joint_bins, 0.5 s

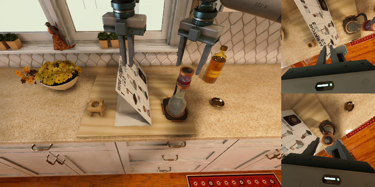R joints 106 34 -88 98 -75 99 -74, 598 -162 314, -1 0 -100, -64 -77 0, 76. L joints 122 23 -107 97 -62 84 -122, 580 80 338, 0 0 -100, -18 -98 0, 16. Torso joints 814. Base. Camera 137 4 625, 69 4 -72, 6 -100 0

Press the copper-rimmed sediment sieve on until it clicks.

124 129 127 130 124 125 129 151 128 128 128 128 128 128 128 31 128 128 128 128
